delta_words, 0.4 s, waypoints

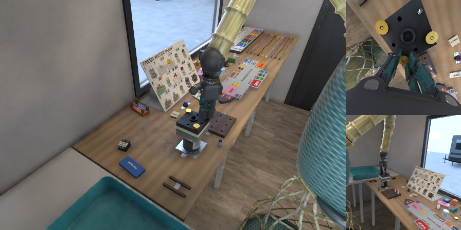R 137 551 704, 0 100 -1, -15 1 99, 21. Base. Camera 744, 0 63 78, 100 0 0

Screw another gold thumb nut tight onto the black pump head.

R away 2 cw 48 tipright 1 close 10 B500500500
